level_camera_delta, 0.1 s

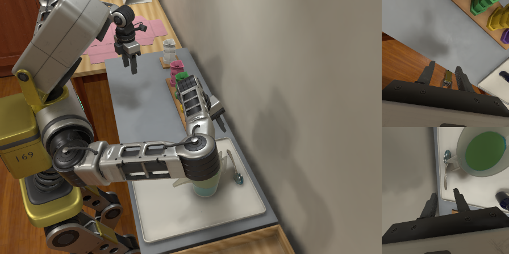R 88 792 787, 42 91 3, -81 39 -44, 40. L -229 752 1103, -1 100 0, 60 1 -80, 50. Base. Camera 1806, 0 70 72, 100 -1 0

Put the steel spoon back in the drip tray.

R480486453499501515503 L500500500 B500500500
